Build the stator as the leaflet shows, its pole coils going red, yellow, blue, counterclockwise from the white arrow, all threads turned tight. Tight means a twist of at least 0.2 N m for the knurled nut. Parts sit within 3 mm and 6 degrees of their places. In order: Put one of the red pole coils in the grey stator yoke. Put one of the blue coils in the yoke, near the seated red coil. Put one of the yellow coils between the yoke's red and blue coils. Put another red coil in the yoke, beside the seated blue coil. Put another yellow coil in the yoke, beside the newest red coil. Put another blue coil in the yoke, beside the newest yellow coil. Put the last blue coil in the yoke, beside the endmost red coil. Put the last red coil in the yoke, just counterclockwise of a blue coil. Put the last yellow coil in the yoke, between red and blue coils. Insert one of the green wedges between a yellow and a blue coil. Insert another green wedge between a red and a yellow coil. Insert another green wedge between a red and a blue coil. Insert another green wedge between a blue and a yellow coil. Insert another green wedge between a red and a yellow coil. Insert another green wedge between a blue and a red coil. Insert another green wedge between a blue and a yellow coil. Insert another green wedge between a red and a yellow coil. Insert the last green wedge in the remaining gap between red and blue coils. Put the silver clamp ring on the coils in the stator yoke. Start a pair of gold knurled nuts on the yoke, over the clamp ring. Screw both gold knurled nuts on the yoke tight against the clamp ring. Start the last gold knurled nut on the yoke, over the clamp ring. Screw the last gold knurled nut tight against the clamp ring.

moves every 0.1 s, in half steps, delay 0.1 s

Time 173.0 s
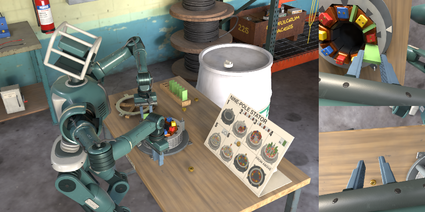C532 R482752537500600500442500581030e436692478 L469745617500600501401500489033e457677689

L502532501
L502538501e507514499
L500540500499500502500e507514495
L500540500
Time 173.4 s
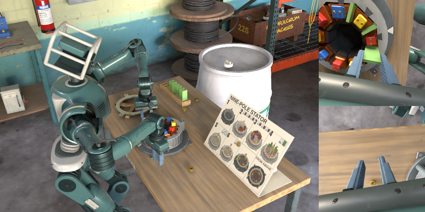C532 R482752537500600500442500581030e436692478 L469752617499600500401499489033e458680689

L500536500
L500530500
L500524500
L500518500
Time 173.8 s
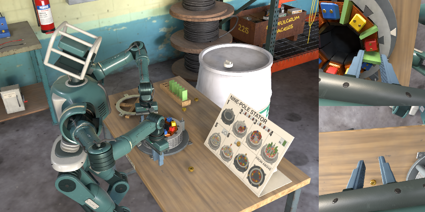C532 R482752537500600500442500581030e436692478 L469759617499600500401499489033e460684688

hold
hold
hold
L500500500500500500510
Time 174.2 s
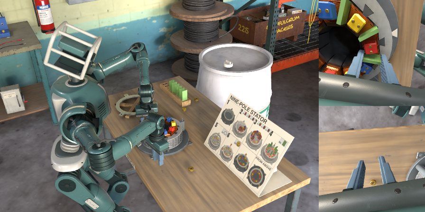C532 R482752537500600500442500581030e436692478 L469762617499600500401499489033e460685688

hold
hold
hold
L500492500
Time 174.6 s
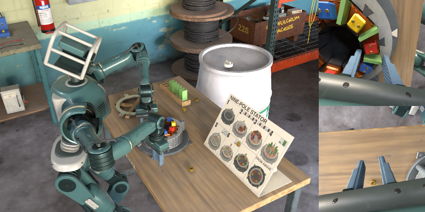C532 R482752537500600500442500581030e436692478 L469762617499600500401499489043e460685688

L501474498
L504450509
L508428530500498500500e473464533
L519426561500496500507e458464559
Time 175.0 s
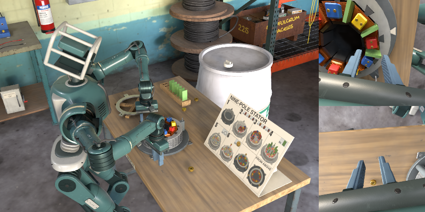C532 R482752537500600500442500581030e436692478 L470754618499600500401499489043e459683689

L530444595500492500500
L536466616500490500500
L538478624500490500500
L539482627501490498500e434514580
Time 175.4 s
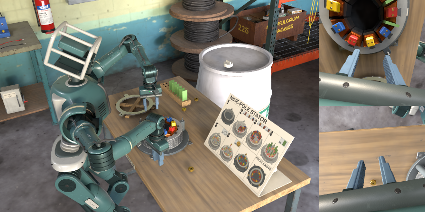C532 R482752537500600500442500581030e436692478 L476744638499600499401499484050e449679704

L539486627501488498500e437516568
L539490627501488498500e440518558
L541494628502488501500e444522551
L541496628503488499500e452520540
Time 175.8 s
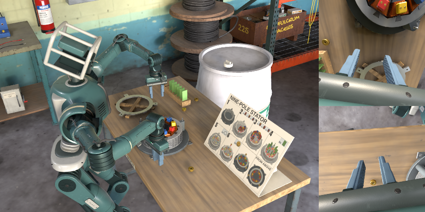C532 R482752537500600500442500581030e436692478 L483741665499600499403499476050e435683720

L541498628503486499500e459520532
L541500628501486498500e466516524
L541504628501488498500
L541506628501488498500
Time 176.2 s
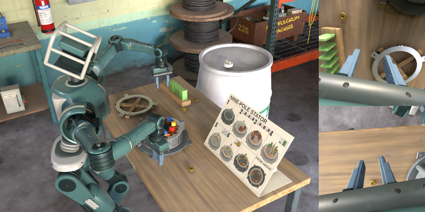C532 R482752537500600500442500581030e436692478 L491741692499600499406499467050e426687727

L541510628503488499500
L541516628503488499500
L540522625503488499500e515508494
L538530616503490499500e522508489
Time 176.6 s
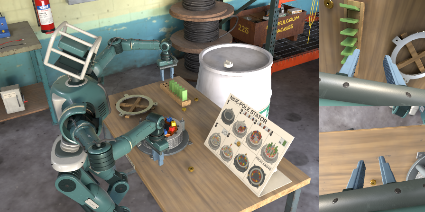C532 R482752537500600500442500581030e436692478 L498743718499600499409499459050e424691729

L534538599503492499500e528514486
L524542571501494498500e522518489
L514540540
L509528517
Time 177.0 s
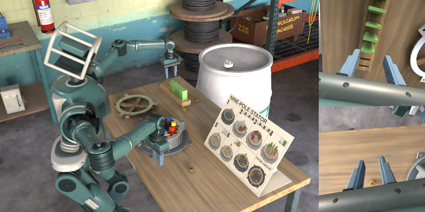C532 R482752537500600500442500581030e436692478 L503751737499600498411499454050e429694726

L504514505503500499500
hold
hold
hold
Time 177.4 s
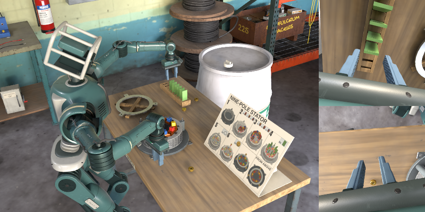C532 R482752537500600500442500581030e436692478 L504754738500600500411499454050e430695726

L501508498
L501518498
L502532501
L502542501
L502538501
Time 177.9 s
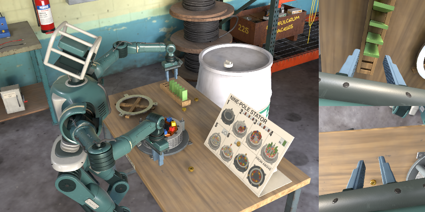C532 R482752537500600500442500581030e436692478 L504756738500600500411500454050e431697726

L500526500
L500512500
hold
hold
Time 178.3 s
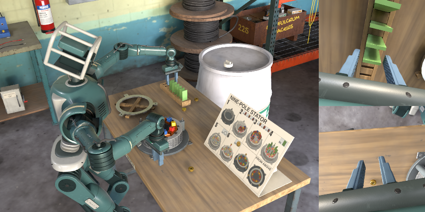C532 R482752537500600500442500581030e436692478 L504763738500600500411500454050e431699726

L500500500500498500479
hold
hold
hold
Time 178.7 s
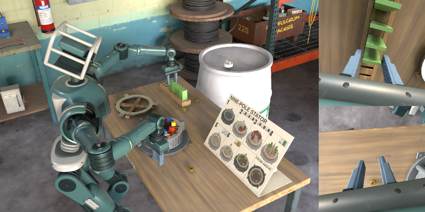C532 R482752537500600500442500581030e436692478 L504763738500600500412500453043e431699726

L500500500500500500492
hold
hold
L500500500500500500504
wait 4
L500484500
L499462502
L499426502
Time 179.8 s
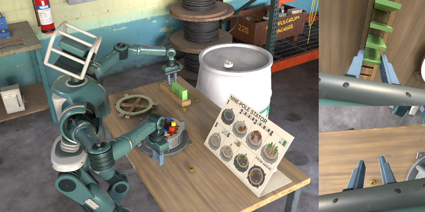C532 R482752537500600500442500581030e436692478 L504762738500600500412500453033e431699726

L500398500e497458494
L501380498500502500500e502448488
L499376493500504500500
L488392461500512500500
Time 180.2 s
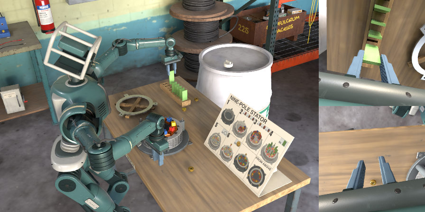C532 R482752537500600500442500581030e436692478 L504743738500600500412500453033e430691725

L476416425502520501500
L466442396502526501500
L463462383499530502500e476482507
L462478376497532501500e482482504
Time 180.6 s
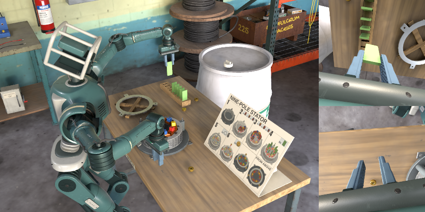C532 R482752537500600500442500581030e436692478 L500725725501600501406501465033e427685725

L461488373497534501500
L461494373499536502500
L459498372499538502500
L460502370499538502500e519484483
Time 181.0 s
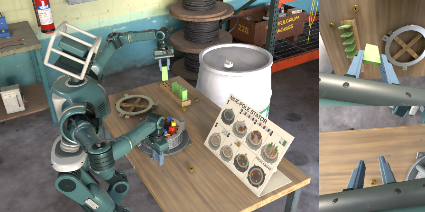C532 R482752537500600500442500581030e436692478 L493721700501600501401501488033e425682726

L460506370497538501500e523480479
L461510373499538502500e534482471
L461514373499538502500e540482465
L461520373497538501500e547484457
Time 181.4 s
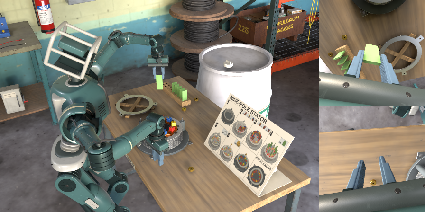C532 R482752537500600500442500581030e436692478 L485721673501600501401501515033e429678721

L460522375497536501500e551484450
L461530377499534502500e555486443
L462538380499532502500e557488435
L467546395497526501500e552496440
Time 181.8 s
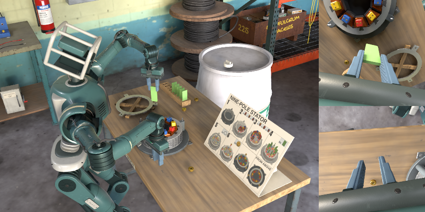C532 R482752537500600500442500581030e436692478 L478725648501600501408500540033e440675711

L473548416497520501500
L483546449497514501500
L491538475499510502500
L498522492
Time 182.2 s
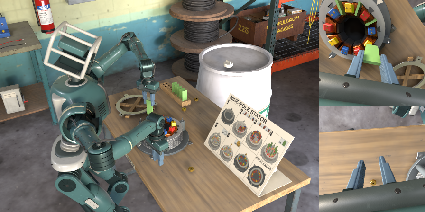C532 R482752537500600500442500581030e436692478 L473735630501600501416500554033e449675701

hold
hold
hold
L497510496
L496522495
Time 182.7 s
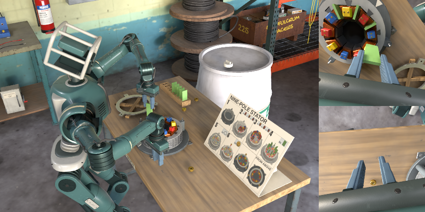C532 R482752537500600500442500581030e436692478 L472738629500600500417500556033e450676700

L497530498
L499528502
L499524502
L500522500498498499500
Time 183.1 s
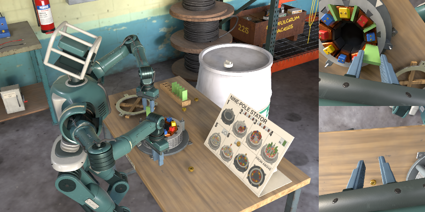C532 R482752537500600500442500581030e436692478 L472743629500600500417500556033e452679700

L501524498e503506499
L500526500500500500500e504506497
L500532500e507512495
L502538501501500503500e509516496
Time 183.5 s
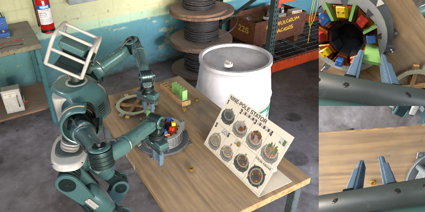C532 R482752537500600500442500581030e436692478 L472748629500600500416500555033e452680700

L500540500
L501538498
L500536500
L500532500
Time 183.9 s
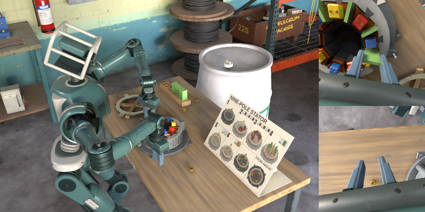C532 R482752537500600500442500581030e436692478 L472756629499600500416499555033e454684699

L500524500
L500516500
L500508500
hold
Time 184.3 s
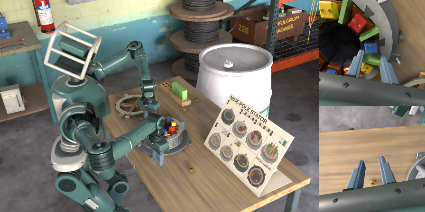C532 R482752537500600500442500581030e436692478 L472761629499600500416499555033e456687698

hold
L500500500
L500500500500500500510
hold
hold
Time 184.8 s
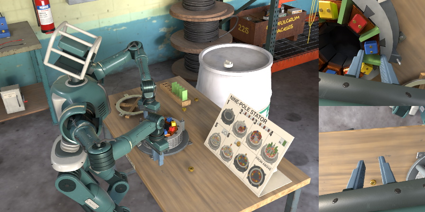C532 R482752537500600500442500581030e436692478 L472762629499600500416499555036e456687698

hold
L500498500
L500484500
L501464503
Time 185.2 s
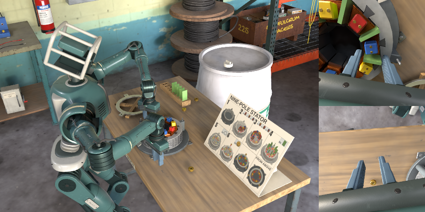C532 R482752537500600500442500581030e436692478 L472762629499600500416499555043e456687698

L505434512500494500500
L511414529500486500507e467458525
L522418563501478498500e451466551
L535438593501472498500e443486565
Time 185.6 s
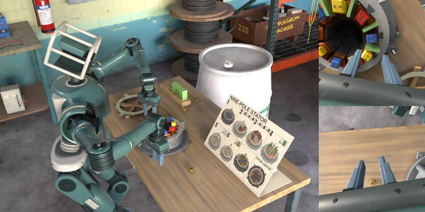C532 R482752537500600500442500581030e436692478 L473749631499600500414499551047e452682701

L542460613500468500500e440504570
L544476618500466500500e442510564
L544490621500464500500e445518557
L544498621500462500500e450520548
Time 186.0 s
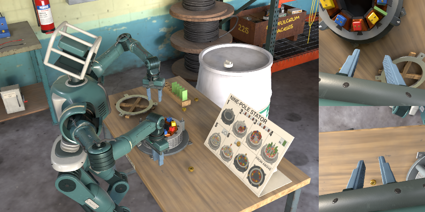C532 R482752537500600500442500581030e436692478 L480740653500600500405500531050e439681715

L544506623502462501500e458520538
L544508621503462499500e465518531
L544512621501460498500e470520525
L547516620501460498500e479518518
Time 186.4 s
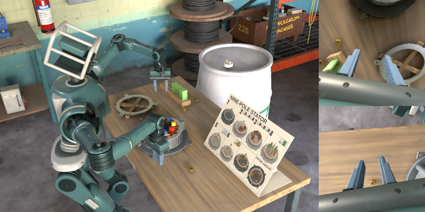C532 R482752537500600500442500581030e436692478 L489740679499600499400499504050e430685724

L546520622501462498500e489518512
L544522621503464499500e496516507
L544526618503466499500e506516501
L545528617501468498500e516516495
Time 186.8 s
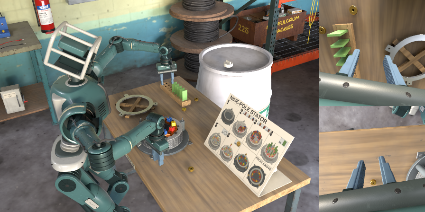C532 R482752537500600500442500581030e436692478 L498744704500600499403499476050e427689727

L542530606501472498500e521516491
L536532591501478498500e527518488
L526528565503484499500e520514488
L517524539503490499500
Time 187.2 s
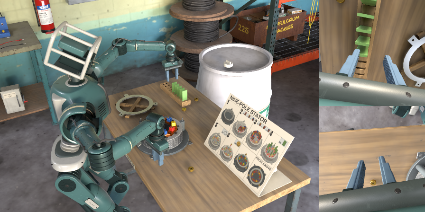C532 R482752537500600500442500581030e436692478 L505750726500600499410499457050e431692725

L510514515
L505504503501500498500
hold
hold
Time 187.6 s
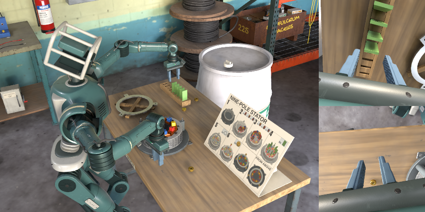C532 R482752537500600500442500581030e436692478 L507753732500600500412500453050e433694724

L500508500
L500520500
L500534500
L501542498
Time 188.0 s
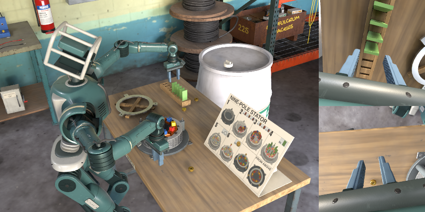C532 R482752537500600500442500581030e436692478 L507755731500600500412500453050e433695724

L500538500
L502526501
L502512501
hold
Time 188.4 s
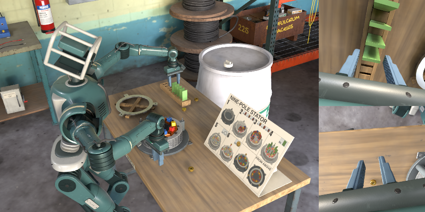C532 R482752537500600500442500581030e436692478 L507762731500600500412500453050e433698724

hold
L498500499500500500479
hold
L500500500
